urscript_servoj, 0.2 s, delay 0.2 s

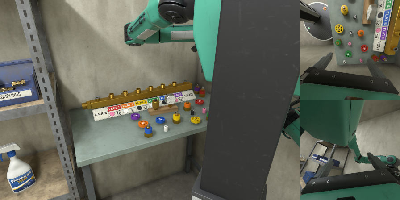R joints -38 1 -19 120 117 -88 49, 158 25 331, -13 79 60, 90 -16 41, 110. L joints 53 52 -71 119 65 -91 12, 468 235 233, 0 0 -100, 78 63 0, 110. Torso joints 887. Base. Camera -581 -16 609, 77 45 -45, 49 -87 -2
servoj([-0.6719, 0.0226, -0.3328, 2.0946, 2.0347, -1.5339, 0.8522]) # right
rq_move(0) # right
servoj([0.9236, 0.9128, -1.2398, 2.0810, 1.1373, -1.5811, 0.2105]) # left
rq_move(0) # left
set_torso([0.887])
set_base([0.000, 0.000, 0.0000])

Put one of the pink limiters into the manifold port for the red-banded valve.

servoj([0.8268, 0.8850, -1.2546, 2.0158, 1.0317, -1.5103, 0.3941]) # left
rq_move(160) # left
set_base([0.000, 0.000, -0.0003])
